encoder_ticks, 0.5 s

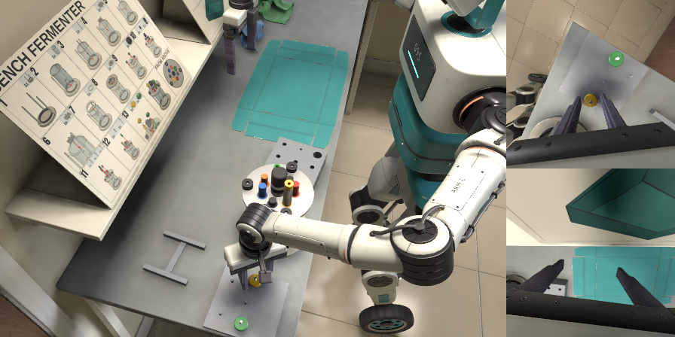R joints 103 37 -97 76 -80 94 -119, 550 -240 232, 0 0 -100, -39 -92 0, 128. L joints 91 54 -114 83 -86 67 -39, 500 365 31, 0 0 -100, 93 38 0, 46. Torso joints 384. Base. Camera 501 791 973, 1 -63 -77, -100 -2 0
3224,2467,949,2909,1138,3116,699,128,3088,2661,748,2997,1070,2812,1599,46,384,0,0,2048

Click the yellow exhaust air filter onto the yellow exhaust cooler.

3224,2467,949,2909,1138,3116,699,128,3083,2660,748,2993,1068,2807,1598,19,384,0,0,2048
